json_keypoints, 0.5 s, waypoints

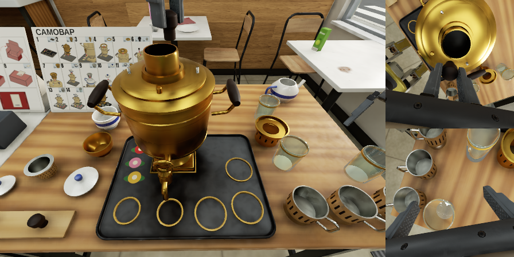R 380 -433 142, -24 44 -87, 87 49 1, 110. L 403 35 381, -1 1 -100, 77 -64 -1, 25. Base. Head 0 46. Camera 120 0 441, 69 0 -72, 0 -100 0
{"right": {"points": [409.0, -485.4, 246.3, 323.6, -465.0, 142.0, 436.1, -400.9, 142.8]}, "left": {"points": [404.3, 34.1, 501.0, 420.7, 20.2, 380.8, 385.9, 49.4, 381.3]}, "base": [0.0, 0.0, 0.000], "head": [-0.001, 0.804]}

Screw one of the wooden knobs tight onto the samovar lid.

{"right": {"points": [409.1, -485.3, 246.1, 323.4, -464.9, 141.9, 436.4, -400.6, 142.7]}, "left": {"points": [428.9, -6.1, 472.2, 445.2, -7.0, 352.1, 411.2, -3.9, 352.3]}, "base": [-0.1, 0.0, 0.000]}
